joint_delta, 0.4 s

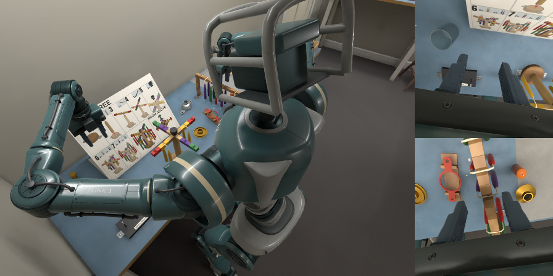R joints 112 60 -118 96 -80 79 24, 472 -347 176, 0 1 -100, 13 -99 -1, 50. L joints 102 51 -93 90 98 -97 -140, 500 285 256, 0 -1 -100, 1 -100 1, 46. Torso joints 405. Base. Camera -150 354 851, 47 -44 -76, -70 -71 -3

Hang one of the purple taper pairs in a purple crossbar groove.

R492499499495498495502500 B500500500
